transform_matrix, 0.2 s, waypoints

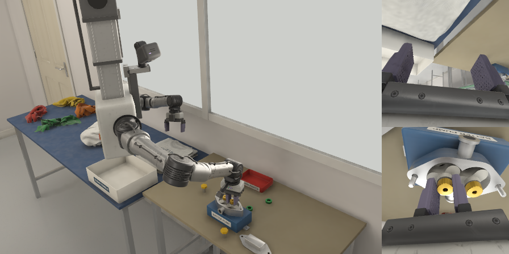R 451 -439 121, 0 0 -100, -75 66 0, 23. L 326 221 190, -13 -32 -94, 79 -61 9, 94. Base. Camera -3 -1705 1173, 19 87 -45, 97 -25 -6
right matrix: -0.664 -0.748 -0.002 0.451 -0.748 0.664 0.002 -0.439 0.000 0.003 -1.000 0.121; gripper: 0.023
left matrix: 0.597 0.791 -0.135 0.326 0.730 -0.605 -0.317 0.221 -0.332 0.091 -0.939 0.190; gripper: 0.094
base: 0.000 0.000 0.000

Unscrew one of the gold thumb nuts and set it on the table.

right matrix: -0.181 -0.983 -0.002 0.452 -0.983 0.181 0.001 -0.439 0.000 0.003 -1.000 0.121; gripper: 0.013
left matrix: 0.597 0.791 -0.135 0.326 0.730 -0.605 -0.317 0.220 -0.332 0.091 -0.939 0.190
